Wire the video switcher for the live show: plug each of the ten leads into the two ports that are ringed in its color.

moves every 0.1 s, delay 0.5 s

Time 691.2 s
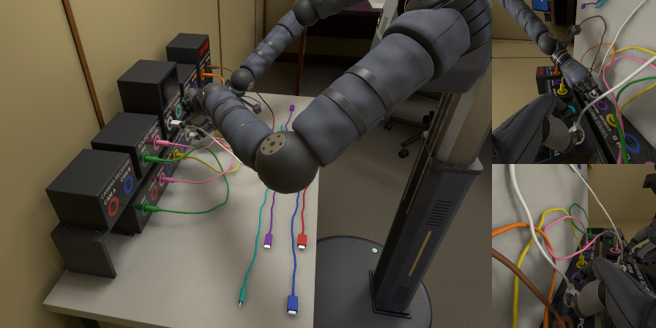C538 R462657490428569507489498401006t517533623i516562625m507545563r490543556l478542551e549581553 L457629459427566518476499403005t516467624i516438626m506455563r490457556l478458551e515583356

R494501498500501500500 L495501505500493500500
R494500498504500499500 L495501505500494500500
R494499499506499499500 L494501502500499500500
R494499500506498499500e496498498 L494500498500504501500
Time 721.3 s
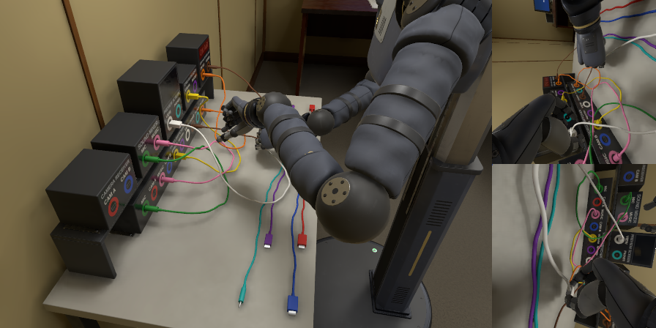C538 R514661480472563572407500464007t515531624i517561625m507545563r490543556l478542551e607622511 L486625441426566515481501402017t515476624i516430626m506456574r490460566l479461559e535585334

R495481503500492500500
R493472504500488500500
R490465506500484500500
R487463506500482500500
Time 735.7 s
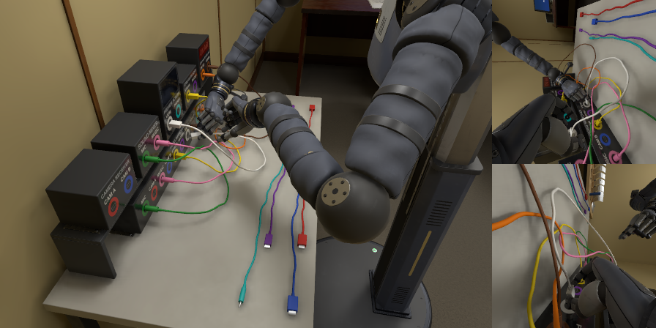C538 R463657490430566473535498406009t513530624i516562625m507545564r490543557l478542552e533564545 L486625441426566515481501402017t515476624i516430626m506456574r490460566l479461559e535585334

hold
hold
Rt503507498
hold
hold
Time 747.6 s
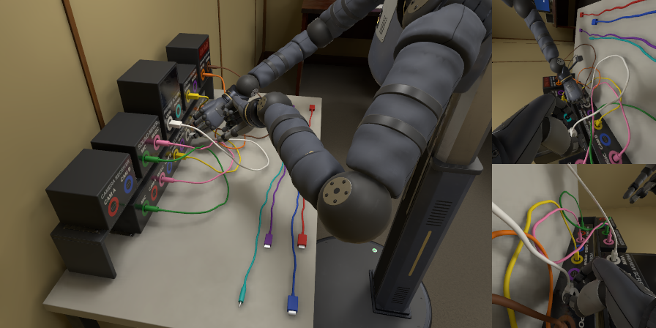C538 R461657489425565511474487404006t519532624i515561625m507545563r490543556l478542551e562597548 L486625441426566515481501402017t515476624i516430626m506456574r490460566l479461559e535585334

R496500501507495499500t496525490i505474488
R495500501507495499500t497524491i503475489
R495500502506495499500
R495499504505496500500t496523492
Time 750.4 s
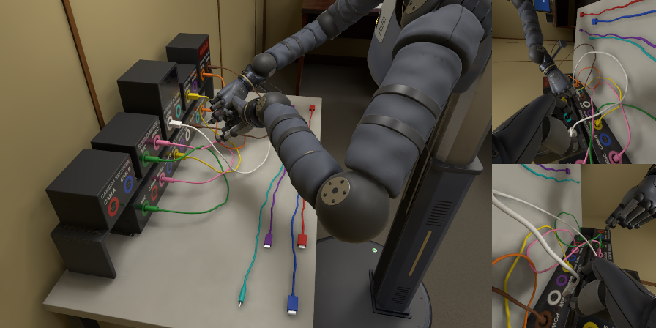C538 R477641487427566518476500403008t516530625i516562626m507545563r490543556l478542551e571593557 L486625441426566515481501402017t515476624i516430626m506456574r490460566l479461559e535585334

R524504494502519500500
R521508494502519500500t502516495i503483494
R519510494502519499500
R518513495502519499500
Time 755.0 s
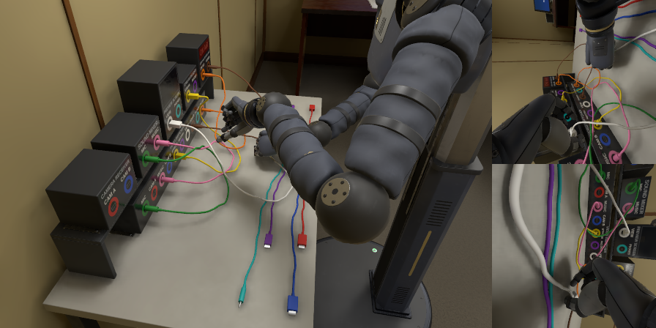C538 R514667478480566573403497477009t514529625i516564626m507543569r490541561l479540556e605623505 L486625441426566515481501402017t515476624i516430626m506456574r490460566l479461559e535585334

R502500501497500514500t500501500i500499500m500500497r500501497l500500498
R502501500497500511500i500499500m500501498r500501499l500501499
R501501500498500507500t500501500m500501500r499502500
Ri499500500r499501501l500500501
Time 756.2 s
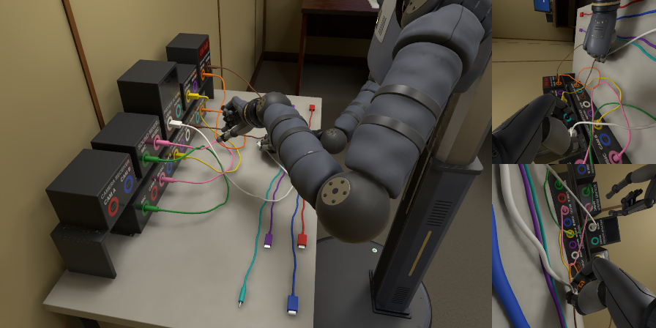C538 R516666479453565560413456480000t515536623i516557624m506544568r490541560l478540555e611621514 L486625441426566515481501402017t515476624i516430626m506456574r490460566l479461559e535585334

hold
Rt500503499i500497499
hold
hold
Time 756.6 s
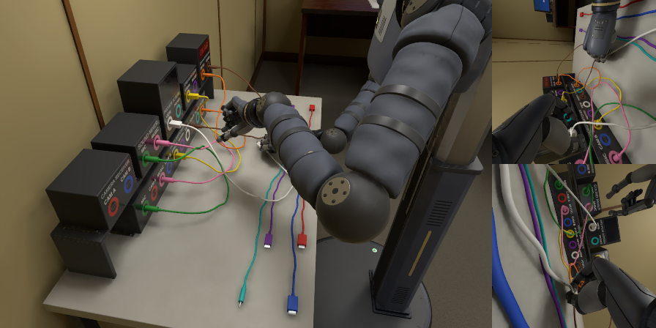C538 R516666479453565560413456480000t515537624i516557625m506543569r490541561l479540556e611621514 L486625441426566515481501402017t515476624i516430626m506456574r490460566l479461559e535585334

hold
hold
hold
hold
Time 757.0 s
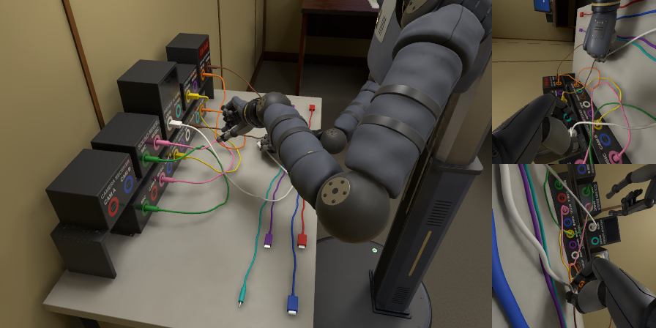C538 R516666479453565560413456480000t515537624i516556625m506543568r490541561l479540555e611621514 L486625441426566515481501402017t515476624i516430626m506456574r490460566l479461559e535585334

R499500500502500493500t500503499
R498500500504500487500i501497499m500501500
R497499499504500484500r500501499
R496500499503500484500t500504499i501496499m500500499
R496500499503500484500l500500499
R496501499504500485500i500496499m500500499
R497501499503500486500
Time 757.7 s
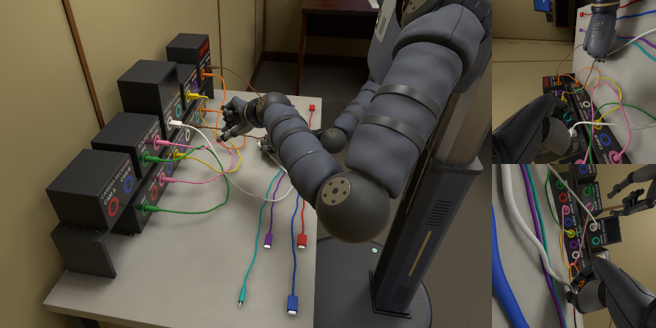C538 R516666479456566561411460480000t515537624i516556625m506543568r490541561l479540555e611621513 L486625441426566515481501402017t515476624i516430626m506456574r490460566l479461559e535585334

R497501499503500488500
R498501499501500493500t500505499r500500499
R498502500m500500499
R498501500500500500500i501495499
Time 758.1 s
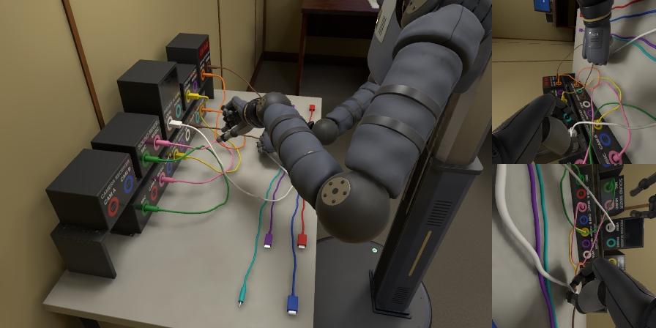C538 R515666478472571565404483478000t515538624i517556625m506544567r490542560l478540554e609622509 L486625441426566515481501402017t515476624i516430626m506456574r490460566l479461559e535585334

R499501500i501495498l500501499
R499502500t500503499i501497499l501500500
Rt500504499m500500501r500500501
hold
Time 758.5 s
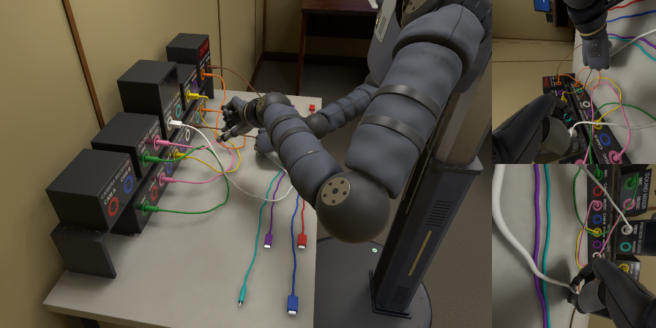C538 R514667478484572568403500478000t515538624i516555625m506544567r490542559l478540554e605622505 L486625441426566515481501402017t515476624i516430626m506456574r490460566l479461559e535585334

Rt500505499i500496499m500500501l500500501
hold
Rt500506498i501495498r499500499l500500499
Rt500509497i501492497m500500499
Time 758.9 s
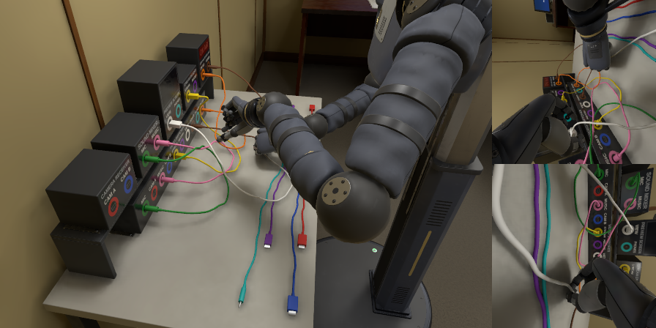C538 R514667478484572568403500478000t515538624i516555625m506544566r490542559l478541553e604622504 L486625441426566515481501402017t515476624i516430626m506456574r490460566l479461559e535585334

R500501500t501514495i502488495m500500498r500501498l500501498
R500500500i502487495m500500497r500501498
Rr500501498l500501498
Rt501511496i502489496m500501498
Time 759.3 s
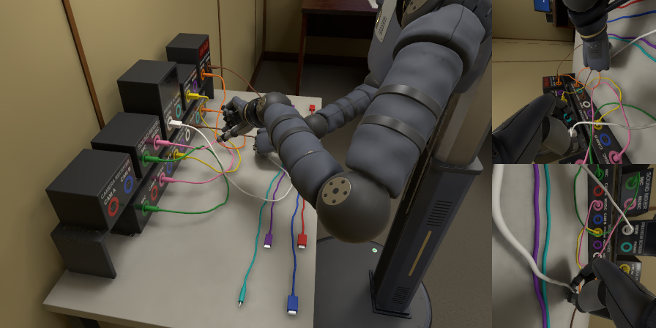C538 R514667478484572568403500478000t515537624i516555625m506544567r490542560l479540554e604622504 L486625441426566515481501402017t515476624i516430626m506456574r490460566l479461559e535585334

R499498500501500497500t501509497i502491497r500501499
R498496500502500494500e491501498
R496493499502500490500i501491497m500500499
R496492499503500486500
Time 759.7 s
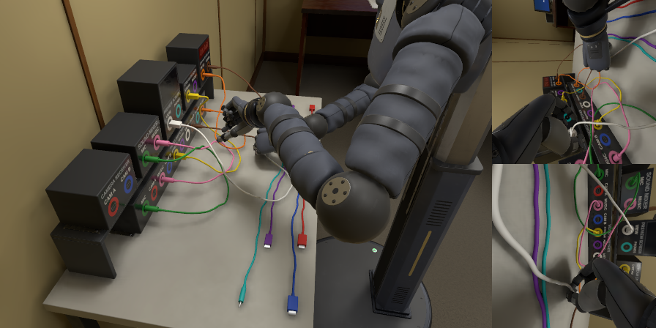C538 R514667478484572568403500478000t515539624i516555625m506544565r490542558l478541552e604622504 L486625441426566515481501402017t515476624i516430626m506456574r490460566l479461559e535585334

R496491499504500484500
R497492499504500484500
R498493499503500486500t501511496i502490496
R499495499502500488500
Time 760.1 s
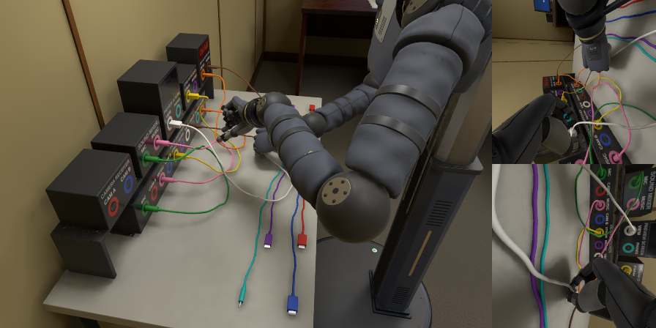C538 R513666478487572569403504478000t516538624i517555625m506545563r490543556l478542551e603623504 L486625441426566515481501402017t515476624i516430626m506456574r490460566l479461559e535585334

R499497500
R500498500501500498500t501512496
Ri502489496
R500500500
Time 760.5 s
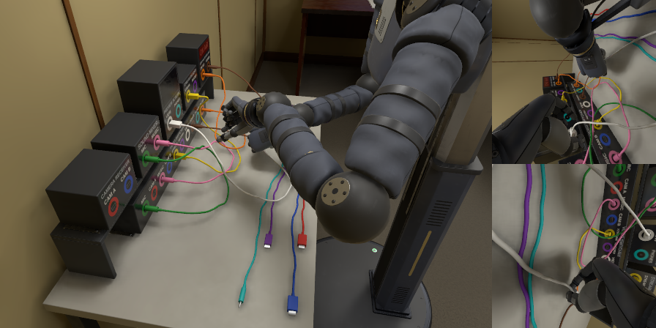C538 R512662478503569572406527478000t515538624i516554625m506545563r490543556l478542551e596623498 L486625441426566515481501402017t515476624i516430626m506456574r490460566l479461559e535585334

Rt501513495i502488495
R499496501500498500500t501514495i501487495
R499491502500494500500
R498483504500489499500t501511496i501489496r500500499
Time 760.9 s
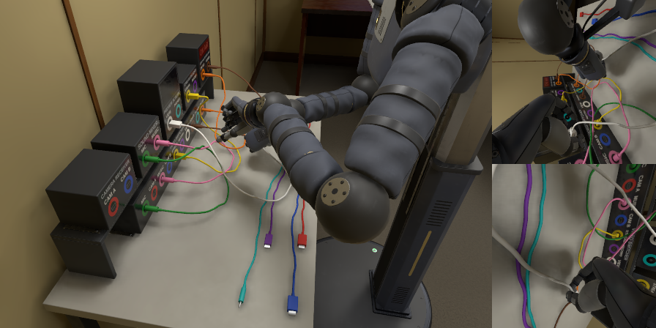C538 R512661478510567574410537479000t516538624i517554625m506545563r490543556l478542551e592623495 L486625441426566515481501402017t515476624i516430626m506456574r490460566l479461559e535585334

R497477505500485498500t501506498i501494498
R495474505500482498500m500500501
R493475505500481498500r500500501
R491478505500481498500l501500501
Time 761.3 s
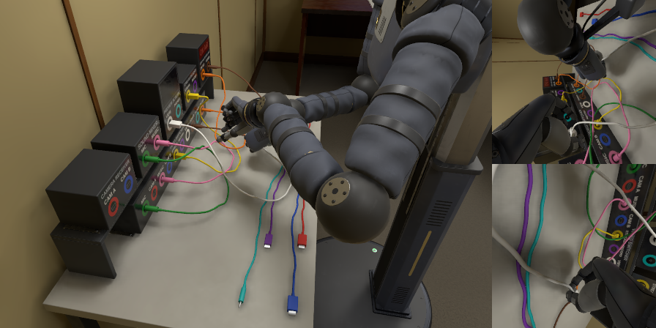C538 R512660478510567574410537478000t516539624i517554625m506545563r490543556l478542551e592623496 L486625441426566515481501402017t515476624i516430626m506456574r490460566l479461559e535585334

R490482505500481498500e489496525
R489486505500481499500e486494530
R489489504500481499500e486493529
R488492504500481498500e488493524
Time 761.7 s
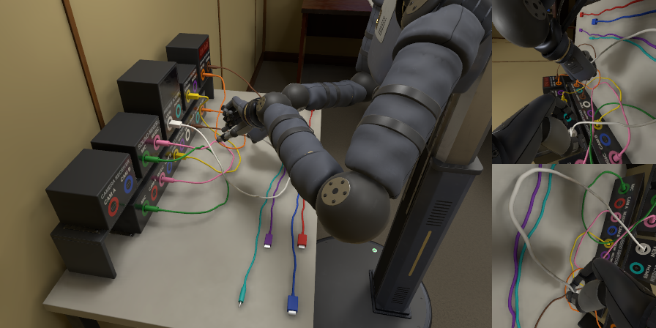C538 R511653479498567575416539463000t515538624i517555625m506545563r490543556l478542551e592623503 L486625441426566515481501402017t515476624i516430626m506456574r490460566l479461559e535585334

R487493503500481498500
R486495503500481498500t501508498i501493498
R485496503500481498500i501492497
R484498504499482498500t501510497i501491497r500500499
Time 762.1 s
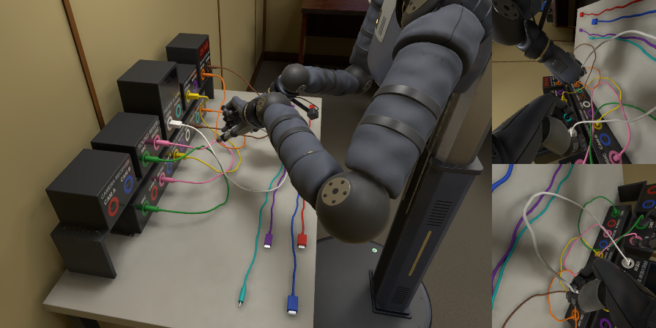C538 R505643481476567570433541438000t515538624i517555625m506545563r490543557l479542552e587621513 L486625441426566515481501402017t515476624i516430626m506456574r490460566l479461559e535585334

R483501505499482498500t501512496i502489496l500500499
R475506506500485499500t501513495i502487495m500500499
R467511506500490499500t502515494i503486494
R465518506500493499500i503485494
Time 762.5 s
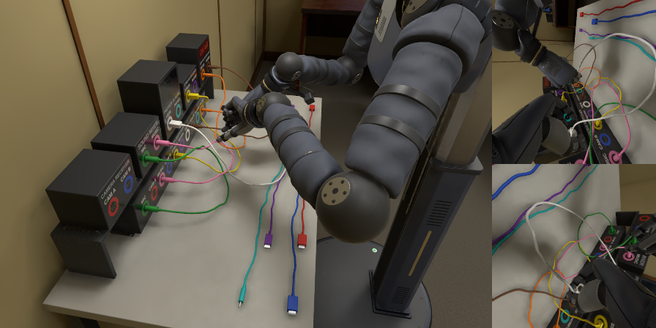C538 R499640482458567561455543422000t515538624i517555625m506545563r490543557l479542552e582618523 L486625441426566515481501402017t515476624i516430626m506456574r490460566l479461559e535585334

R467522505500494500500
R471525504499496500500
R476525504
R483520502i500486494
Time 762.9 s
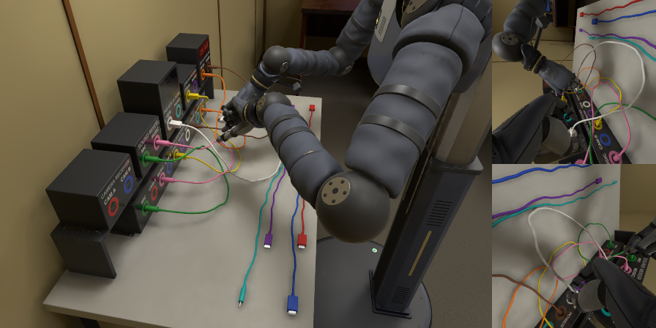C538 R490641484446569549477544413000t515539624i516554625m506545563r490543556l478542551e576613532 L486625441426566515481501402017t515476624i516430626m506456574r490460566l479461559e535585334

R489512501
R495506500t501512496i500488495
R499502500t501507498i500493497
Rt501506499i500494498m500500501
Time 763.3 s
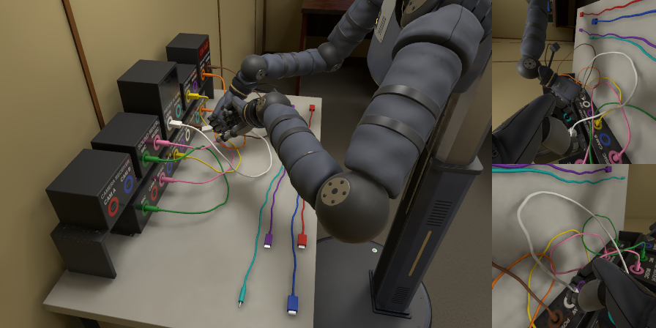C538 R477648486443569544485544412000t516539624i519554625m506545563r490543556l478542551e568611531 L486625441426566515481501402017t515476624i516430626m506456574r490460566l479461559e535585334

Ri501494498l500500501
Rr500500501
R498501500499505501500i501493498m500500501
R497502500498509502500
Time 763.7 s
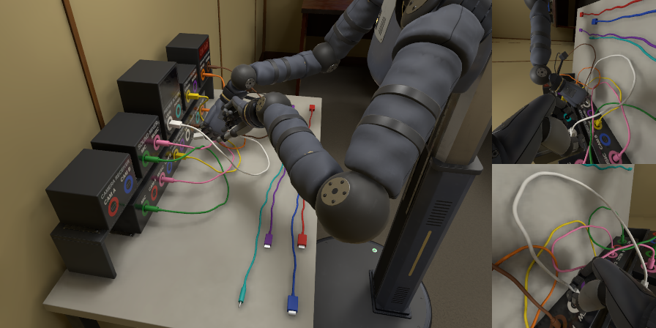C538 R470656487443569543485543411000t514539623i517554625m506545563r490543556l478542551e565610529 L486625441426566515481501402017t515476624i516430626m506456574r490460566l479461559e535585334

R496502500497512503500
R496502501496513503500
R496502501497511502500
R498502501498508502500
